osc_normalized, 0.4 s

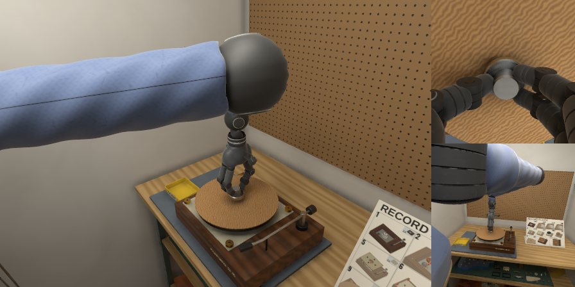R 796 -369 178, 0 0 -100, -96 28 0, 20, tips 0 -21 176, 15 20 178, -15 23 178. Base. Camera 122 -862 796, 67 58 -47, 63 -77 -5

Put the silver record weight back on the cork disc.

[0.002, -0.003, -0.061, 0.000, 0.000, 0.000, 0.93, 0.000, 0.000, 0.000, 0.000, 0.000, 0.000, 0.000, 0.000, 0.000, 0.000, 0.000, 0.000]
